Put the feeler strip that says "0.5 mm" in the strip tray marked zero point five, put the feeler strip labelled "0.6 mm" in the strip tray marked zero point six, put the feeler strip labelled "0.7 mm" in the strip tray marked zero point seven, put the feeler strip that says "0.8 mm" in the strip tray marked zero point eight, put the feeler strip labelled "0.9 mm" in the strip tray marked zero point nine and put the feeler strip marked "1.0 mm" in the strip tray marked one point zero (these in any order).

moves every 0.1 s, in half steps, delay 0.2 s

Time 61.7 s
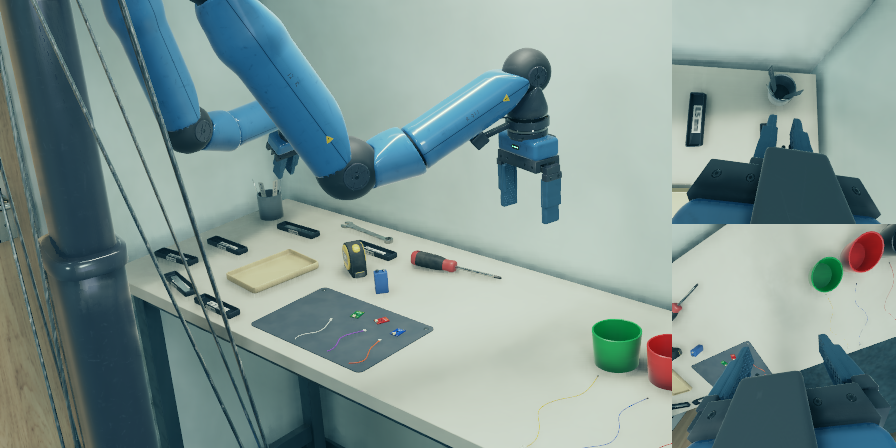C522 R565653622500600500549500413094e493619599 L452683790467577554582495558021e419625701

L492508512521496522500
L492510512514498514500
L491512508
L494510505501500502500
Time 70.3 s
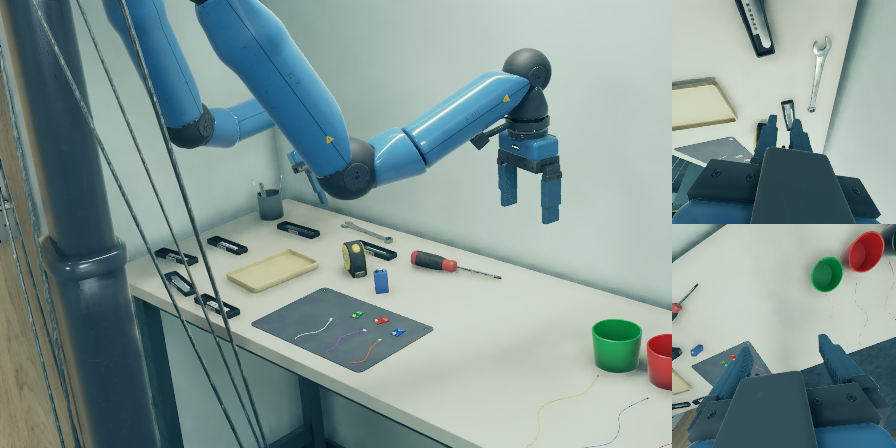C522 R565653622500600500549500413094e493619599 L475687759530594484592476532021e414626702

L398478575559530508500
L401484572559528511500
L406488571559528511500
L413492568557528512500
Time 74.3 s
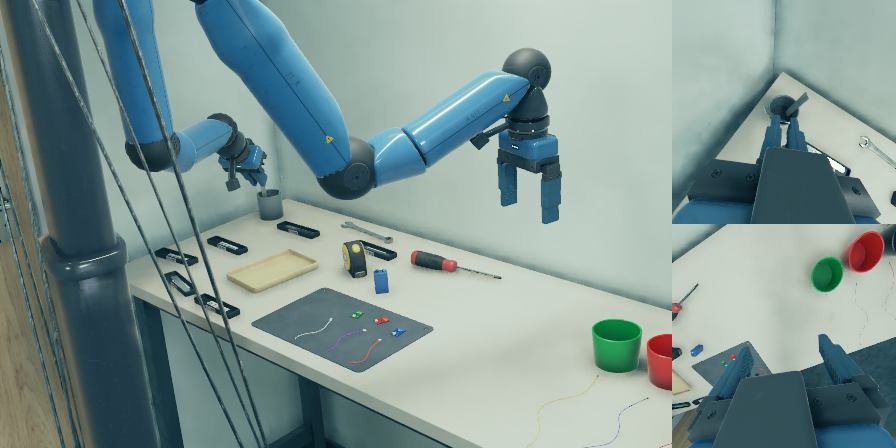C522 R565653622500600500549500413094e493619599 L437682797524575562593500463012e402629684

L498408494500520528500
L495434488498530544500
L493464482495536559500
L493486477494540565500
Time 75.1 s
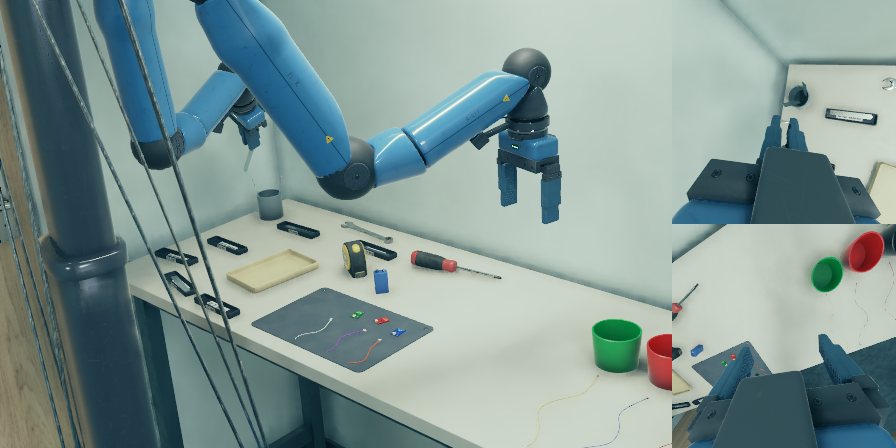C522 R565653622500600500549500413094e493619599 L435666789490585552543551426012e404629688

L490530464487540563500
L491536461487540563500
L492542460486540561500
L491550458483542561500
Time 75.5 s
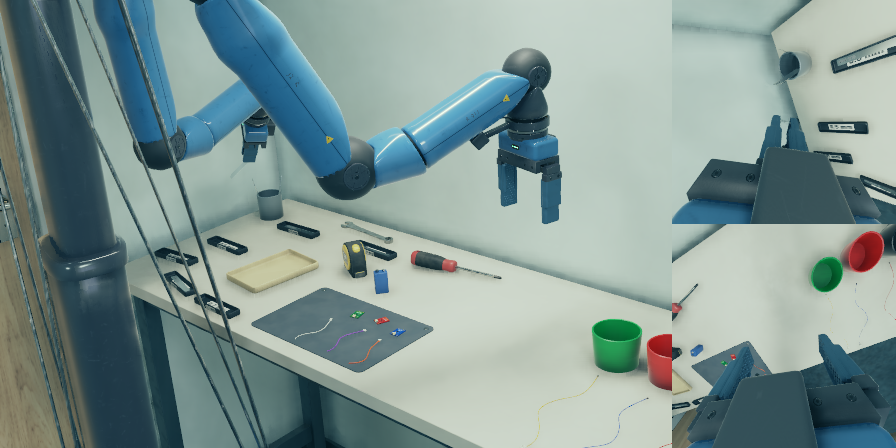C522 R565653622500600500549500413094e493619599 L433672781468580551499553415012e405629687

L490560457481542561500
L491568455478542555500
L494572458476540546500
L495570463478534536500
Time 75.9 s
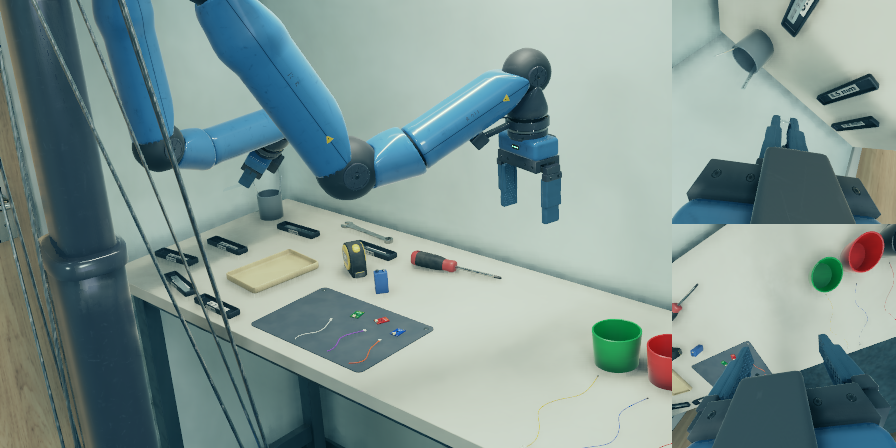C522 R565653622500600500549500413094e493619599 L431687771450568554447525419012e405629685

L497560471480528530500
L498544479487520522500
L498528486490512513500
L498516491494506505500
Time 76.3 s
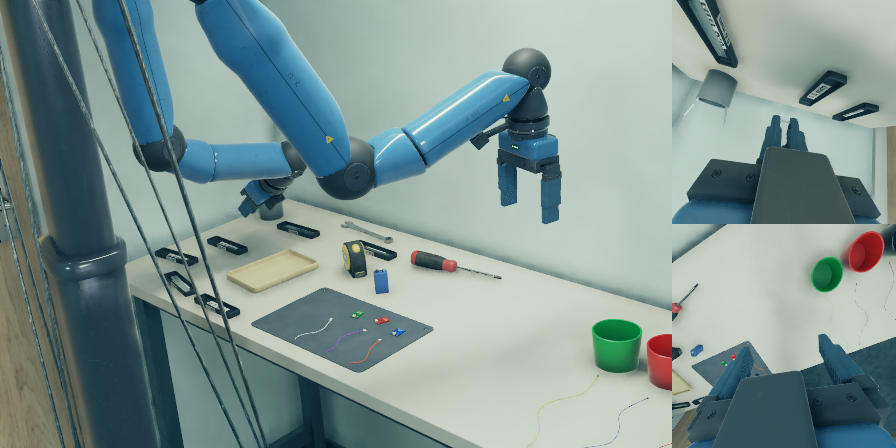C522 R565653622500600500549500413094e493619599 L431698765447564555431504428012e406629685

L499506496497504503500
L499502498
hold
L500500500
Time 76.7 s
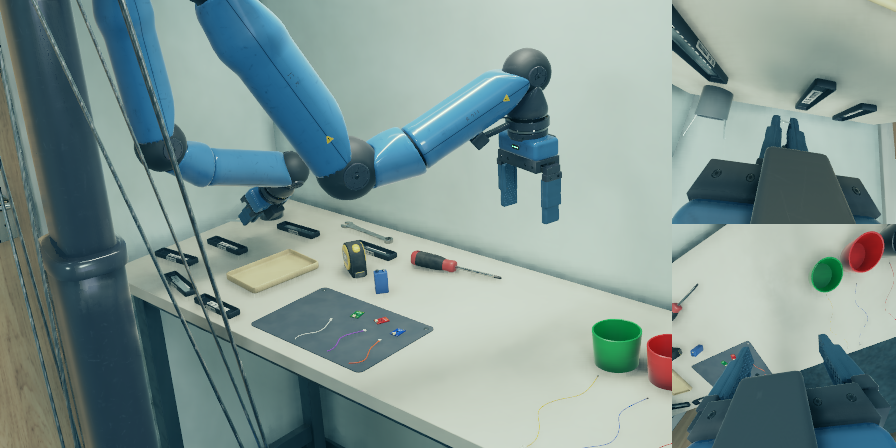C522 R565653622500600500549500413094e493619599 L430700764447564555428499431012e406629685

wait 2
L488502489
L476508478
L468516472
L467524470502502499500
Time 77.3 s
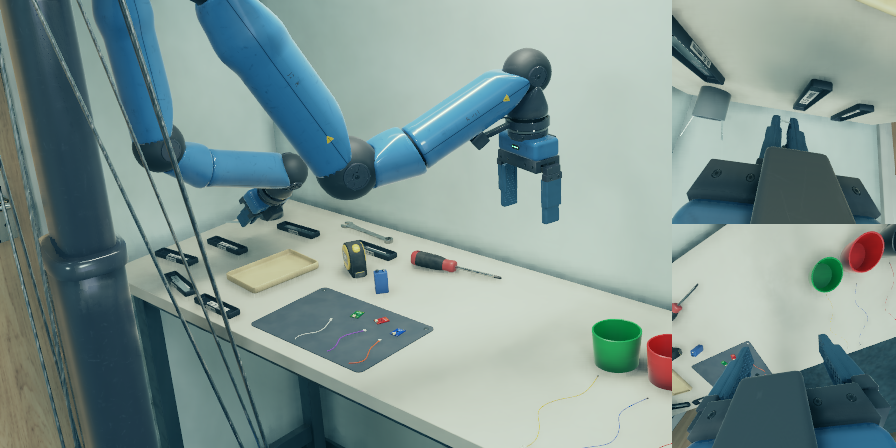C522 R565653622500600500549500413094e493619599 L428701762447564555428500431012e403629683

L476528478
L486530486
L495524494
L499516498
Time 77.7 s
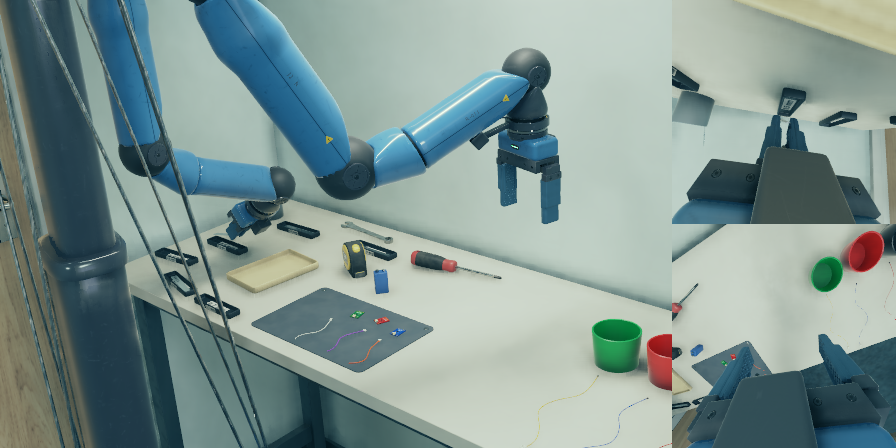C522 R565653622500600500549500413094e493619599 L423707757447564556427501431012e400629680

L500508500
hold
hold
L500498500500500500515
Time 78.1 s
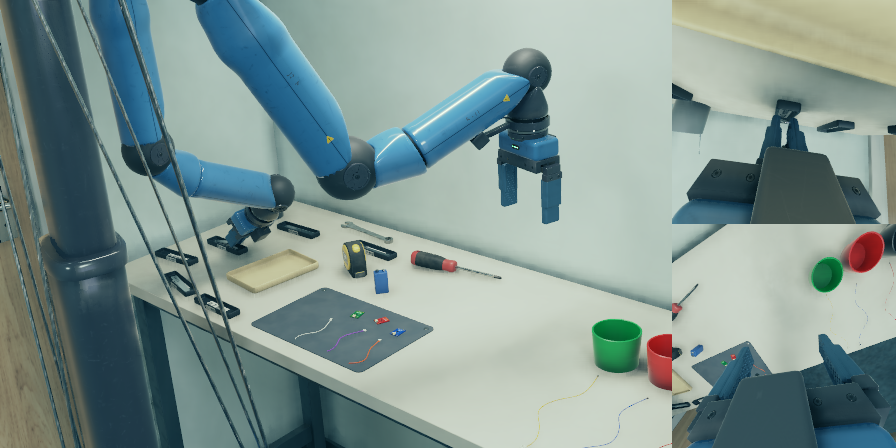C522 R565653622500600500549500413094e493619599 L423709757447564556427500431012e401629681

L500500500500500500509
hold
hold
hold
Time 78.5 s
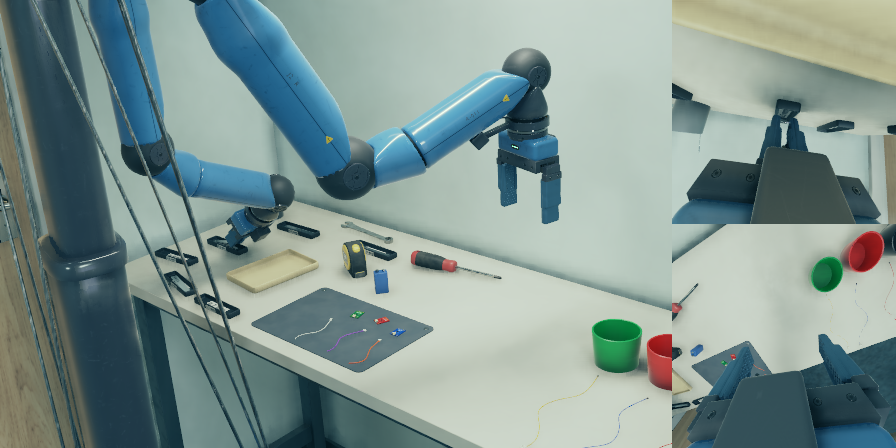C522 R565653622500600500549500413094e493619599 L423709757447564556427500431021e401629681

hold
hold
hold
L505478493500496500500
L509458489503490497500
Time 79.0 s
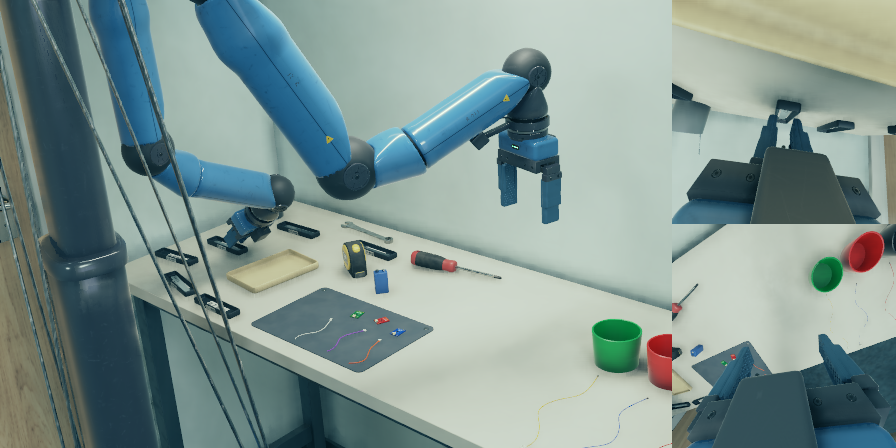C522 R565653622500600500549500413094e493619599 L423709757447564556427500431021e401629681

L510450494514472488500
L506450500524452482500
L504448505530440480500
L506446510533434477500
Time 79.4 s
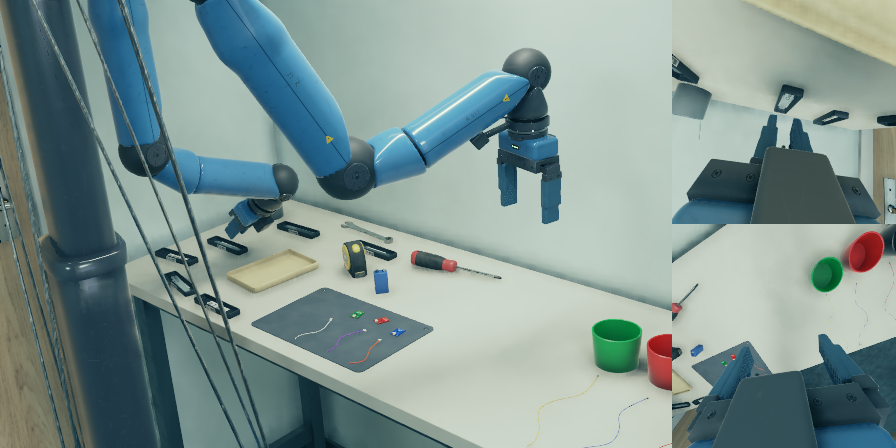C522 R565653622500600500549500413094e493619599 L425699755441563551444513418021e401629681

L507450518533432477500
L507454523534432479500
L503458529534432479500
L503464534534434479500
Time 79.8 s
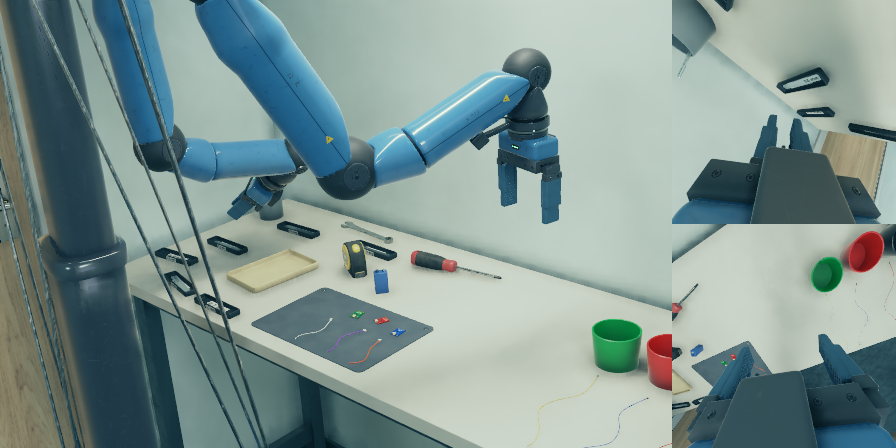C522 R565653622500600500549500413094e493619599 L426689758431563536487538409021e409629688

L504472539534434479500
L505478540534434479500
L506480542534434479500
L506484542533432480500
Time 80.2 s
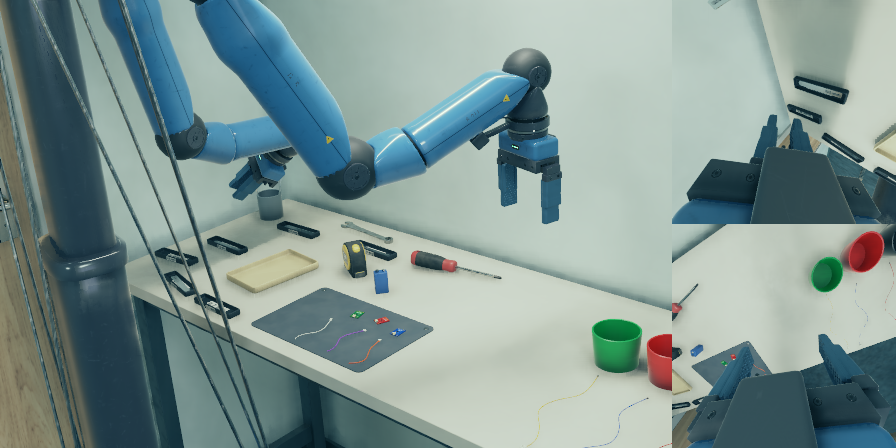C522 R565653622500600500549500413094e493619599 L427682766428568517538559429021e417626699

L506486542533432480500
L506488545533434480500
L507490546533434480500
L507490546533432480500
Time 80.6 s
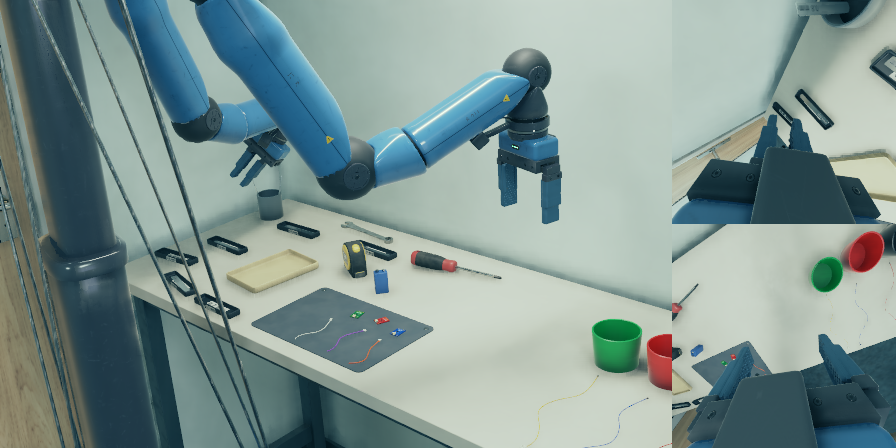C522 R565653622500600500549500413094e493619599 L428679775435576500573563474021e421622712

L507492546531430481500
L507496546531430481500
L509498545529432481500
L509500542529432481500
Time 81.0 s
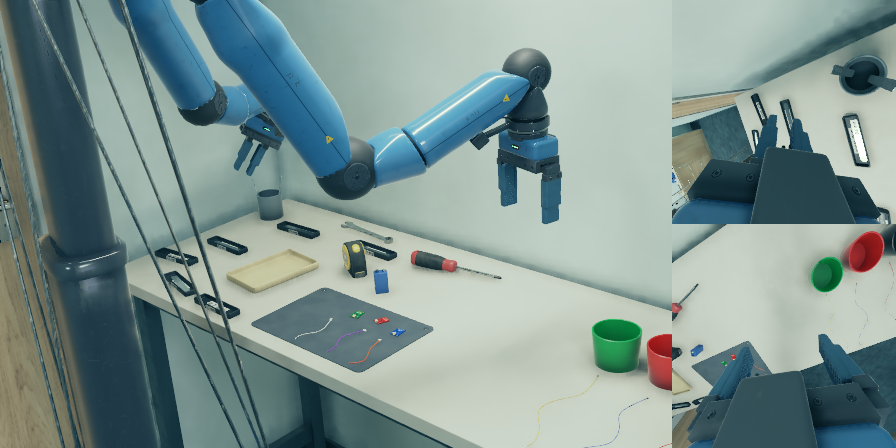C522 R565653622500600500549500413094e493619599 L430677787452587488579549537021e422616723

L510502543529430481500
L509504542529430481500
L508508540527430482500
L507514536524430482500
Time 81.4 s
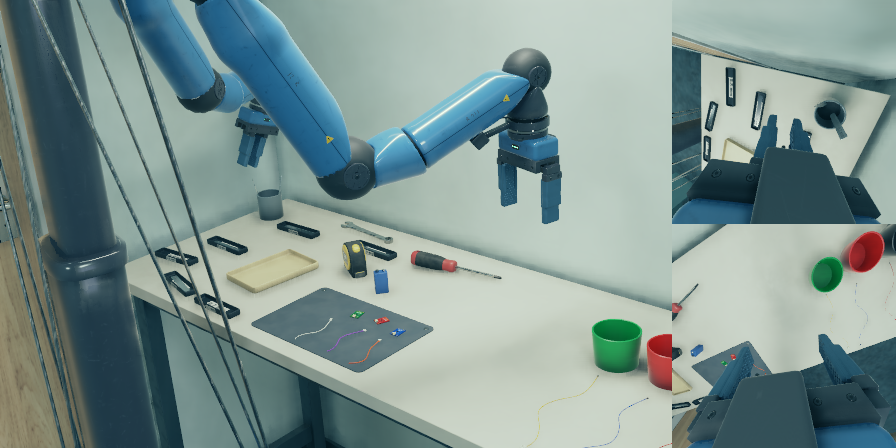C522 R565653622500600500549500413094e493619599 L432678795469594487557530577021e420613730

L509516529523434484500
L508518522521440485500
L506518516518448487500
L503516510514458491500
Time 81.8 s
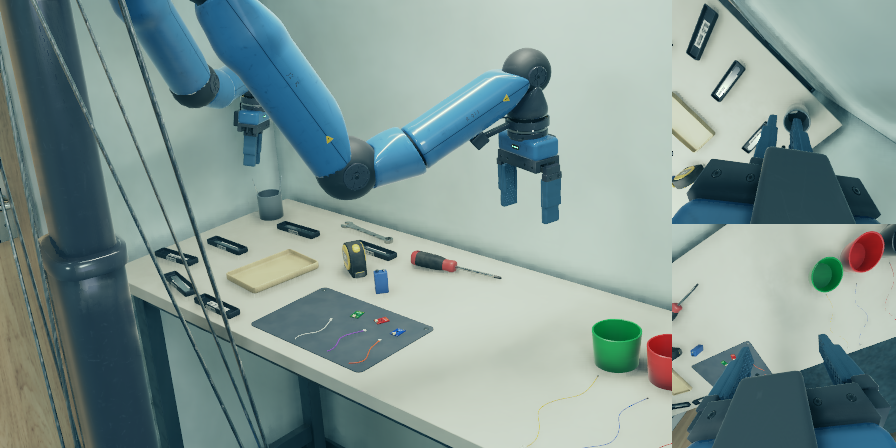C522 R565653622500600500549500413094e493619599 L433681802487599493512509599021e417613731

L502516506508474494500
L503518503505488496500
L501512502
L500506500
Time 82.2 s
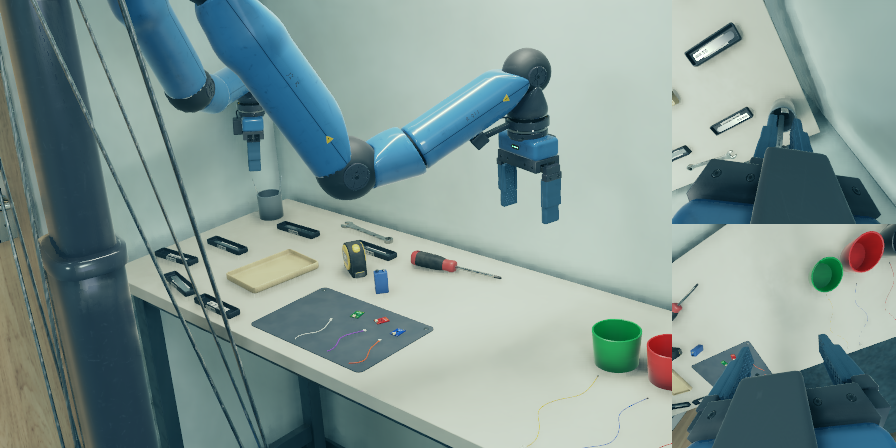C522 R565653622500600500549500413094e493619599 L434685805494600498486501599021e415614730

hold
hold
L500500500
hold
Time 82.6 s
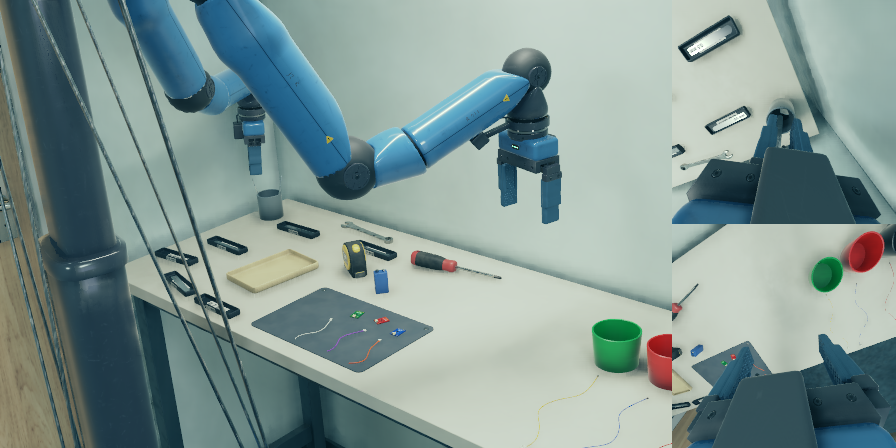C522 R565653622500600500549500413094e493619599 L434686805494600499485500599021e415614730

hold
L500508500498500507500
L500520500497502513500
L503528500499502514500
L503532500499500511500
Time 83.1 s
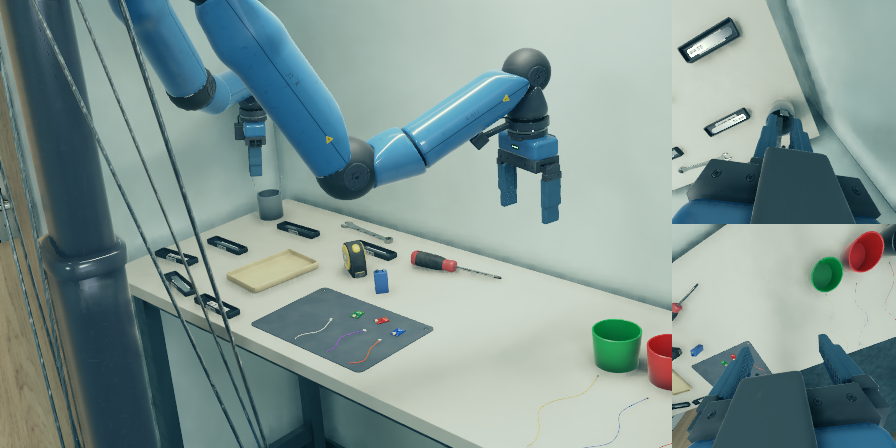C522 R565653622500600500549500413094e493619599 L434688805489599498486500599021e417612732

L502526499
L500518500
L499510498
hold
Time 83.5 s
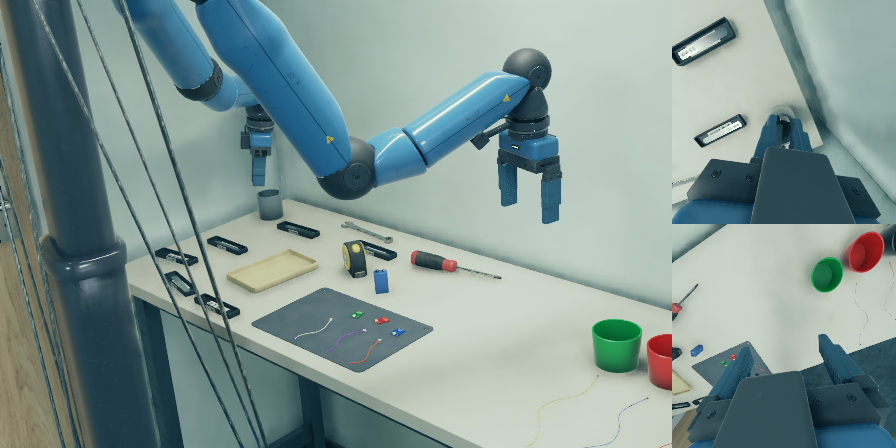C522 R565653622500600500549500413094e493619599 L435694805484599497486500599021e420609735

hold
L500500500500500500486
hold
hold
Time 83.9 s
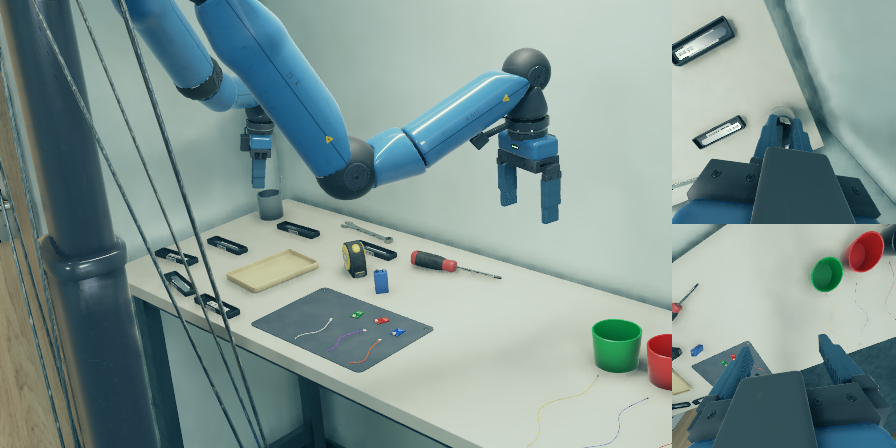C522 R565653622500600500549500413094e493619599 L435695805484599497486500599021e420609735

hold
L500498500
hold
hold
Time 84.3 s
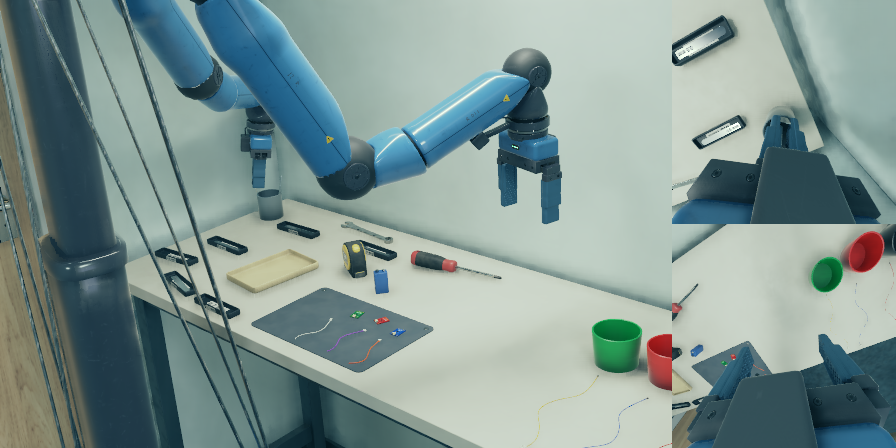C522 R565653622500600500549500413094e493619599 L435695805484599497486500599012e420609735

hold
L500476500
L500450500
L499422498
L499404498498502501500
L496404495495514507500
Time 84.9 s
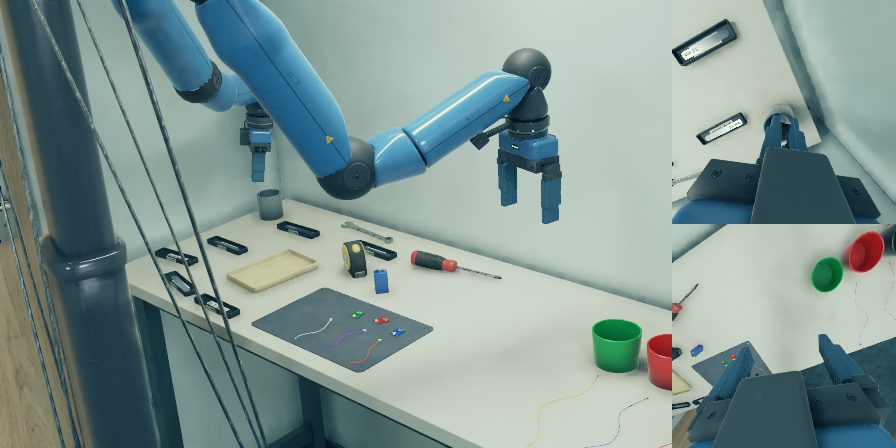C522 R565653622500600500549500413094e493619599 L435685805485599498486500599012e418612732

L495416494489530512500
L492442491481550518500
L490464488477564522500
L487482485474570522500
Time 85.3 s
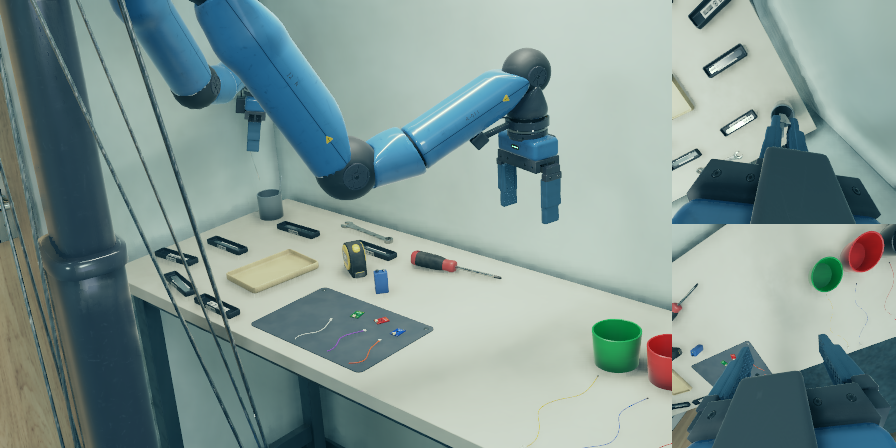C522 R565653622500600500549500413094e493619599 L434667804476597495508507599012e420612732

L485492479474572522500
L480500473473572520500
L479508468470570520500
L477514467467570520500
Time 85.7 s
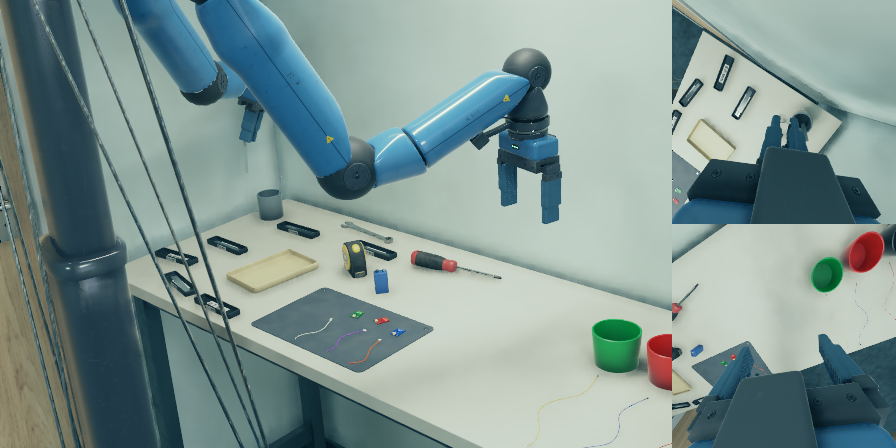C522 R565653622500600500549500413094e493619599 L430665799458591495555530578012e422613729

L478516464466570518500
L478516464463568518500
L476518462459568519500
L475518461458566522500
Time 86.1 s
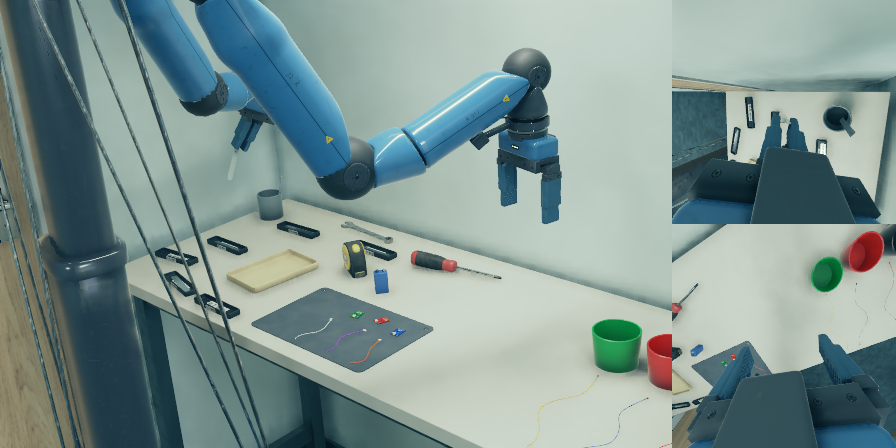C522 R565653622500600500549500413094e493619599 L426668792445584498577552537012e422617722

L474518459460564523500
L474520459460564523500
L473522462458564525500
L473522462458562525500
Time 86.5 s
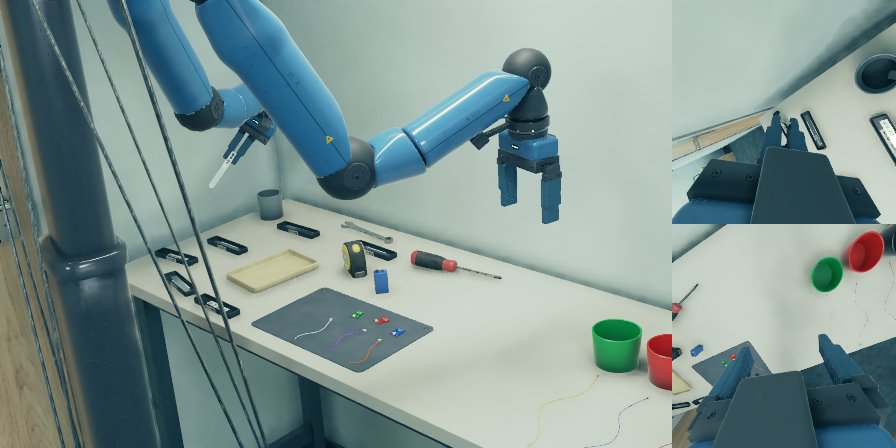C522 R565653622500600500549500413094e493619599 L421672784432574504571567479012e419622712

L473524462458562525500
L473526462457562526500
L475528464457560526500
L475532464457560526500
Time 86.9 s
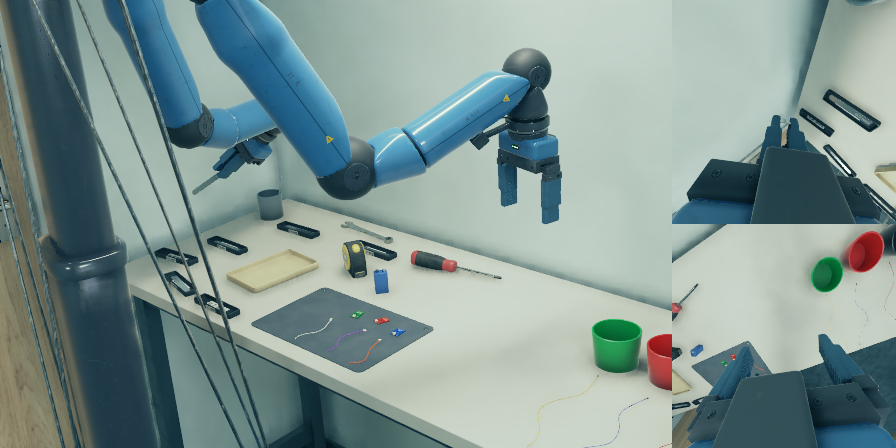C522 R565653622500600500549500413094e493619599 L415677775424563517537562431012e414627699

L475536464457562526500
L476540465455562527500
L476544468457560526500
L479546468458556525500
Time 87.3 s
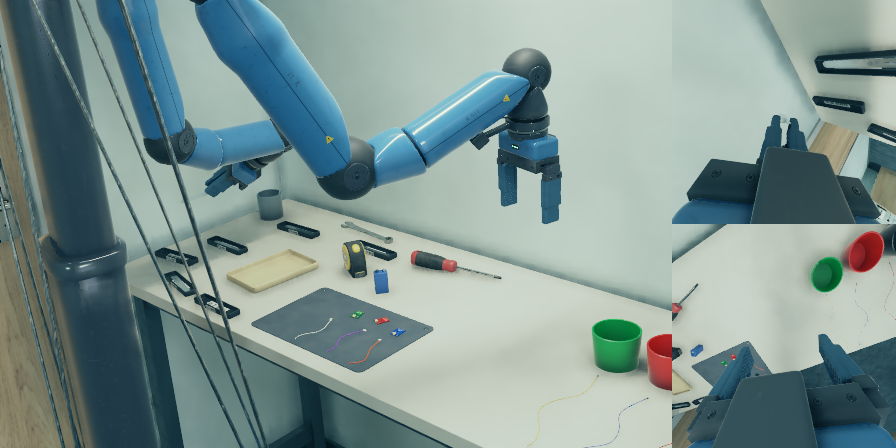C522 R565653622500600500549500413094e493619599 L410685767424556532487536408012e406629687

L481544471461550522500
L485538476467542517500
L489532481473534515500
L493522485481524511500
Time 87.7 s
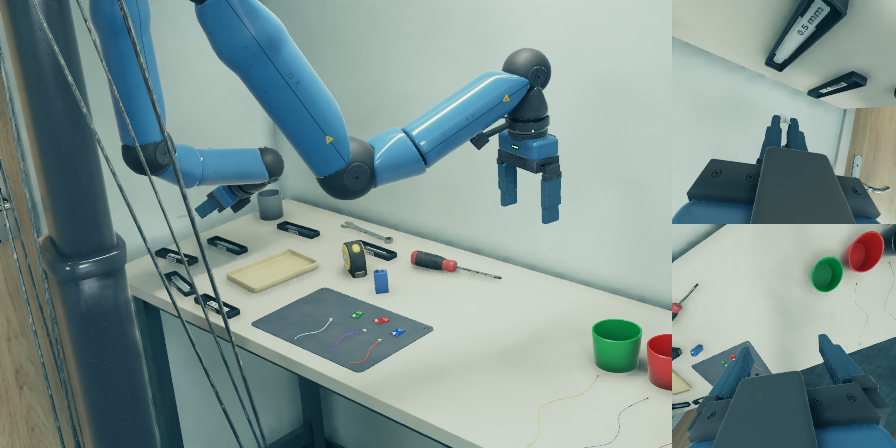C522 R565653622500600500549500413094e493619599 L405695760431555546444499417012e398629678

L494514490488516507500
L498508494494510502500
hold
L499502498498500501500
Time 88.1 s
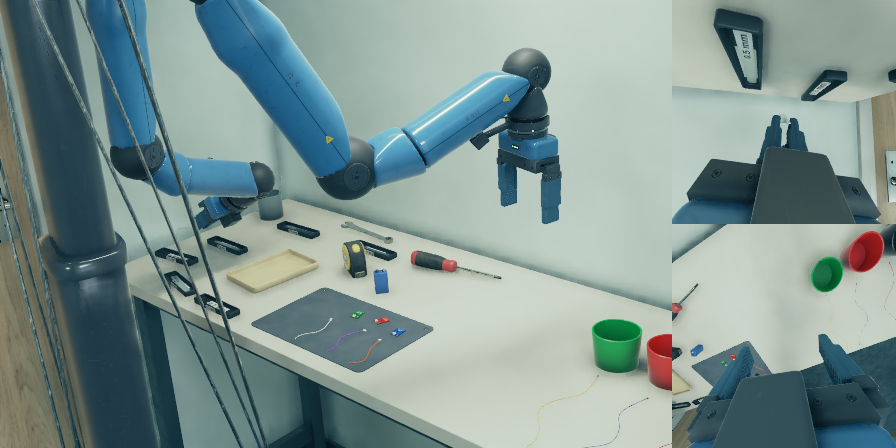C522 R565653622500600500549500413094e493619599 L404699758434556550434487426012e396629675

hold
L500500500500500500500
hold
hold
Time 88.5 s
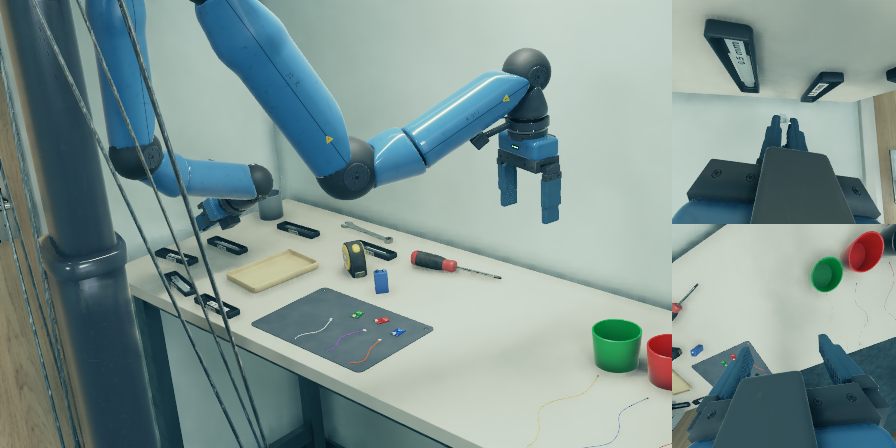C522 R565653622500600500549500413094e493619599 L404699758434556550433486427012e396629675

L488502486
L476506471
L468514462
L465520459
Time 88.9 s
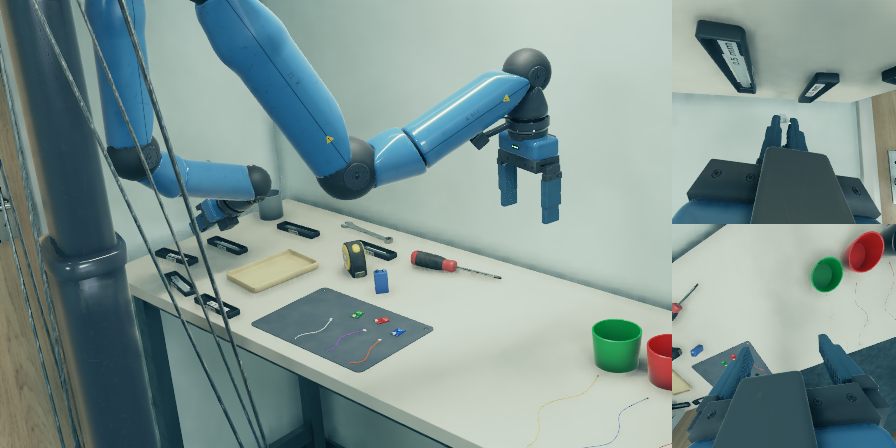C522 R565653622500600500549500413094e493619599 L401700755434556550433486427012e394629673

L471526469500498500500
L480530480
L491526489
L498518494
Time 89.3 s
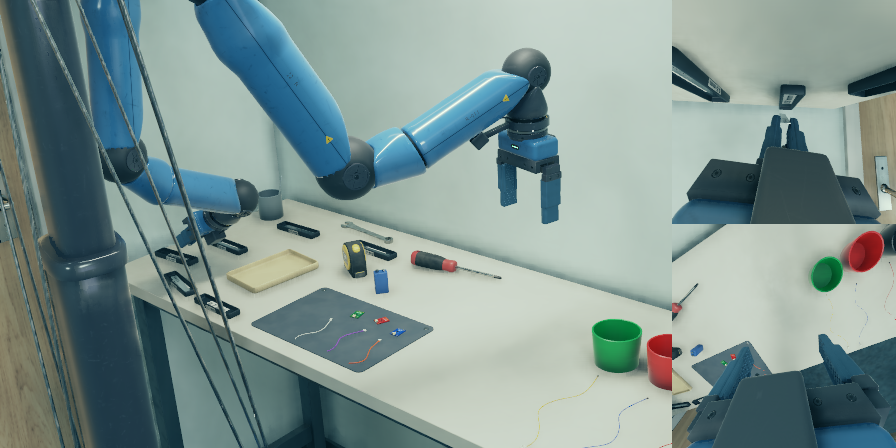C522 R565653622500600500549500413094e493619599 L395706748434556549434486426012e391628669

L502510499
hold
L500500500
hold
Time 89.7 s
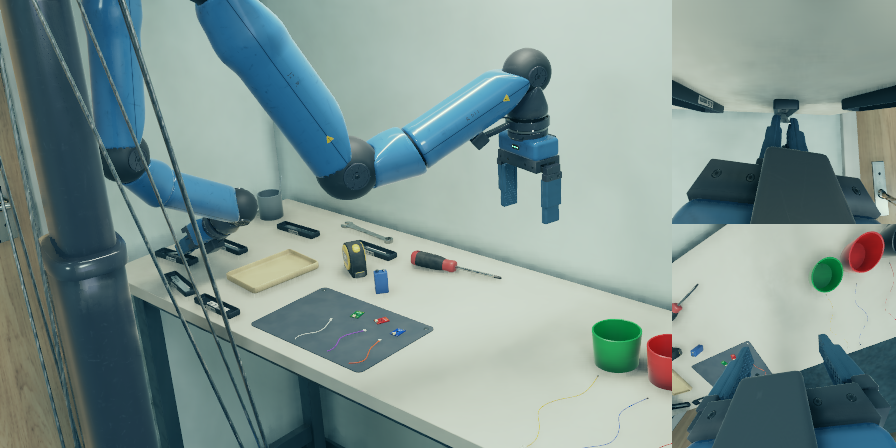C522 R565653622500600500549500413094e493619599 L395708747433556549434486426012e391628670

L500500500499500498514
L500500500500500500509
hold
hold
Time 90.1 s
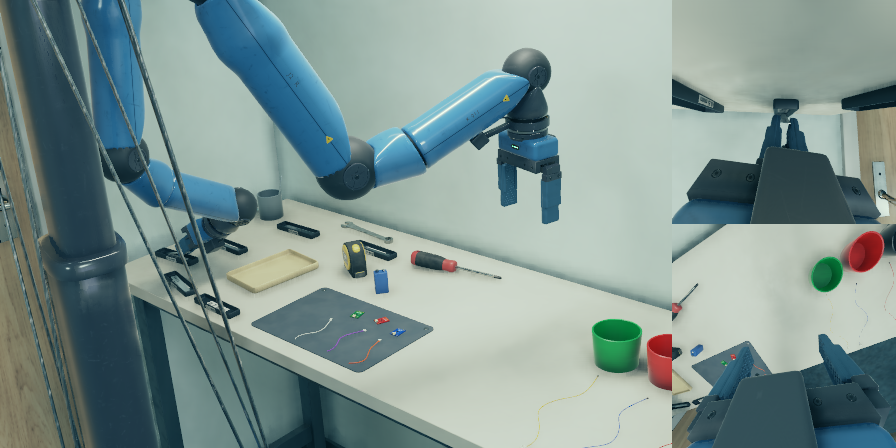C522 R565653622500600500549500413094e493619599 L395708747434556549434486426012e391628670

hold
hold
hold
hold
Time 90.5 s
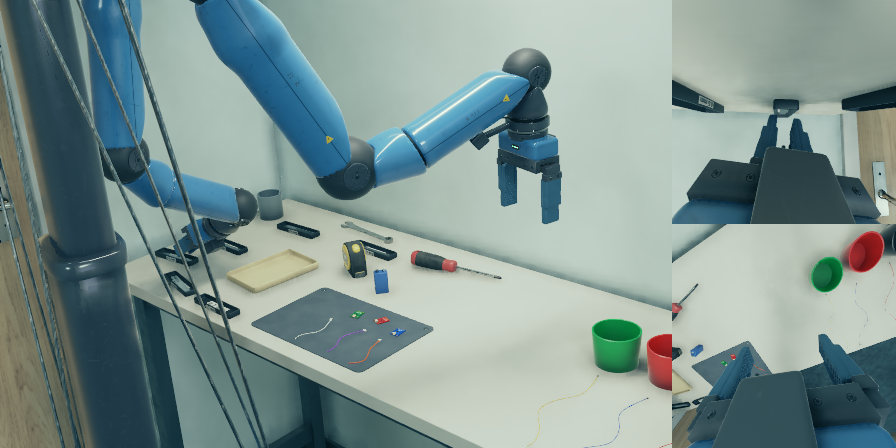C522 R565653622500600500549500413094e493619599 L395708747434556549434486426021e391628670

L507480496500498497500
L516458494498494494500
L529444504496480485500
L542438522495466473500
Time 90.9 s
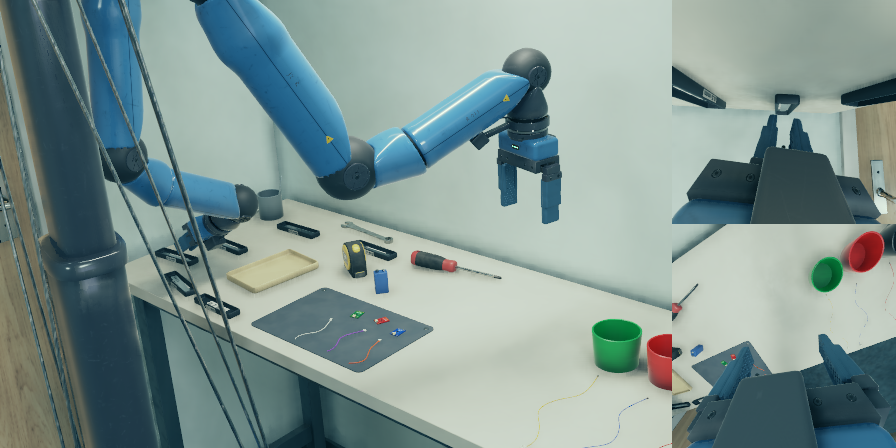C522 R565653622500600500549500413094e493619599 L398702746434559546436488424021e389628669

L557438549494462465500
L564444569495464463500
L570454583495468460500
L571462587495472457500
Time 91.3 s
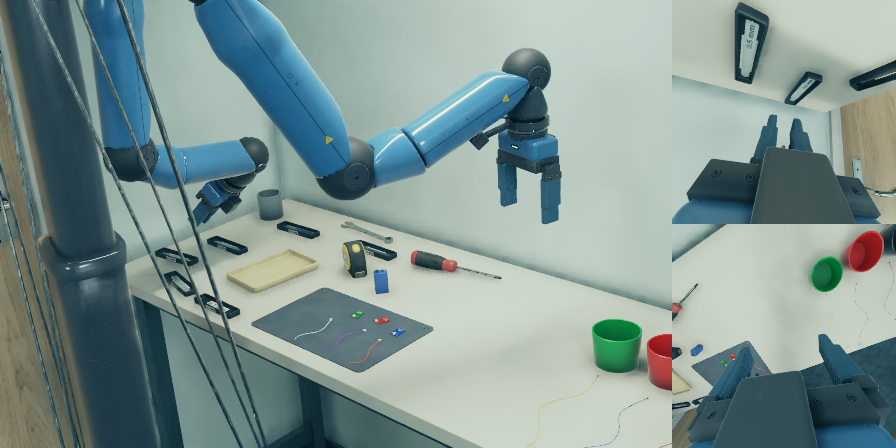C522 R565653622500600500549500413094e493619599 L408691756440575529455498411021e397629676

L569466591495474457500
L567470592495476457500
L570474595495476454500
L570476595496474451500
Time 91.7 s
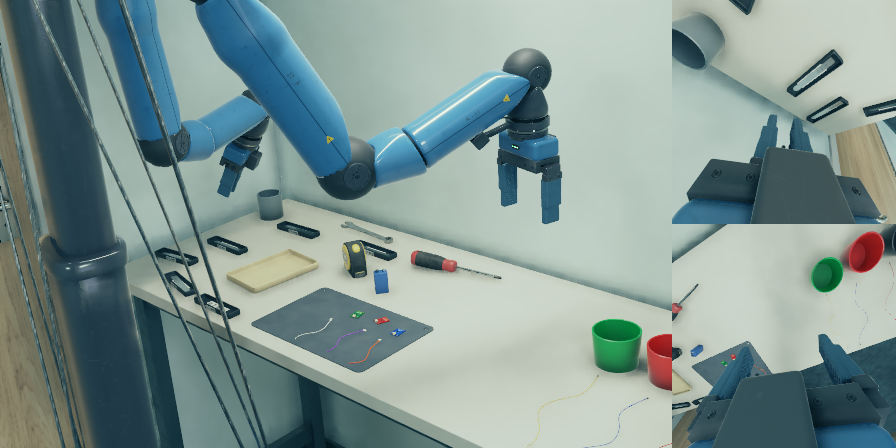C522 R565653622500600500549500413094e493619599 L426683779467593514477507403021e409628696

L569480594494474450500
L565486589493476448500
L555494574493478451500
L544502555492478457500
